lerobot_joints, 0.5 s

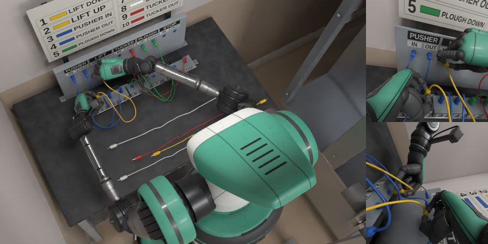R joints 55 2 -51 54 79 -29 -85, 656 128 147, 68 27 -69, -3 94 34, 1, tips 22 35 107, 18 57 108, 7 45 63, -10 43 56, -22 42 51. L joints 17 14 -2 86 45 -50 24, 595 168 77, 21 -71 -67, -96 -26 -3, 2, tips 18 -34 107, 18 -57 109, 7 -45 61, -10 -44 55, -22 -43 50. Torso joints 359. Base. Camera -141 326 1492, 31 -26 -91, -51 -86 7
{"right_j1.pos": 55.3, "right_j2.pos": 2.2, "right_j3.pos": -51.1, "right_j4.pos": 53.6, "right_j5.pos": 79.0, "right_j6.pos": -29.4, "right_j7.pos": -85.5, "right_grip.pos": 1, "right_thumb_x.pos": 21.5, "right_thumb_y.pos": 34.7, "right_thumb_z.pos": 107.3, "right_index_x.pos": 18.4, "right_index_y.pos": 57.2, "right_index_z.pos": 107.8, "right_middle_x.pos": 6.7, "right_middle_y.pos": 45.1, "right_middle_z.pos": 62.8, "right_ring_x.pos": -9.9, "right_ring_y.pos": 43.5, "right_ring_z.pos": 56.0, "right_little_x.pos": -22.4, "right_little_y.pos": 42.2, "right_little_z.pos": 51.1, "left_j1.pos": 17.1, "left_j2.pos": 13.7, "left_j3.pos": -2.2, "left_j4.pos": 86.4, "left_j5.pos": 45.1, "left_j6.pos": -50.0, "left_j7.pos": 24.2, "left_grip.pos": 2, "left_thumb_x.pos": 18.1, "left_thumb_y.pos": -34.4, "left_thumb_z.pos": 107.2, "left_index_x.pos": 18.2, "left_index_y.pos": -57.2, "left_index_z.pos": 108.8, "left_middle_x.pos": 6.8, "left_middle_y.pos": -45.4, "left_middle_z.pos": 61.5, "left_ring_x.pos": -9.9, "left_ring_y.pos": -43.8, "left_ring_z.pos": 54.6, "left_little_x.pos": -22.1, "left_little_y.pos": -42.7, "left_little_z.pos": 50.0, "t1.pos": 359.3, "forward.pos": 0.0, "left.pos": 0.0, "turn_left.pos": 0.0}

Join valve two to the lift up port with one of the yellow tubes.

{"right_j1.pos": 55.5, "right_j2.pos": 1.4, "right_j3.pos": -50.4, "right_j4.pos": 51.7, "right_j5.pos": 80.3, "right_j6.pos": -29.3, "right_j7.pos": -87.8, "right_grip.pos": 0, "right_thumb_x.pos": 18.3, "right_thumb_y.pos": 46.7, "right_thumb_z.pos": 99.3, "right_index_x.pos": 20.4, "right_index_y.pos": 47.3, "right_index_z.pos": 101.9, "right_middle_x.pos": 6.7, "right_middle_y.pos": 46.1, "right_middle_z.pos": 60.8, "right_ring_x.pos": -10.9, "right_ring_y.pos": 44.5, "right_ring_z.pos": 54.0, "right_little_x.pos": -21.4, "right_little_y.pos": 42.2, "right_little_z.pos": 50.1, "left_j1.pos": 17.2, "left_j2.pos": 13.7, "left_j3.pos": -2.2, "left_j4.pos": 86.3, "left_j5.pos": 45.2, "left_j6.pos": -50.1, "left_j7.pos": 24.2, "left_grip.pos": 0, "left_thumb_x.pos": 19.3, "left_thumb_y.pos": -47.8, "left_thumb_z.pos": 100.1, "left_index_x.pos": 21.4, "left_index_y.pos": -44.5, "left_index_z.pos": 101.7, "left_middle_x.pos": 6.8, "left_middle_y.pos": -45.4, "left_middle_z.pos": 62.5, "left_ring_x.pos": -9.9, "left_ring_y.pos": -43.8, "left_ring_z.pos": 55.6, "left_little_x.pos": -21.7, "left_little_y.pos": -42.7, "left_little_z.pos": 50.0, "t1.pos": 359.3, "forward.pos": 0.2, "left.pos": 0.0, "turn_left.pos": 0.0}
